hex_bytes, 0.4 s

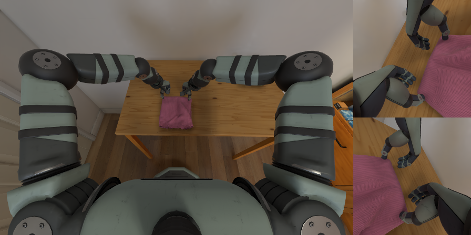R 59 518 435, 4 99 -11, -36 11 93, 36, tips 12 15 104, 18 64 105, 3 64 105, -11 64 102. L -65 520 448, -5 99 -12, -44 -12 -89, 36, tips 12 -15 104, 18 -64 105, 4 -63 105, -11 -64 103. Base. Head 0 60. Camera 562, 0 87 49, 100 0 0

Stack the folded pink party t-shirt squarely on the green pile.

7C77F58648008008008ED8008008008008008008008008008008008008407EF8658008067E28DA800800800800800800800800800800800800800800800800800
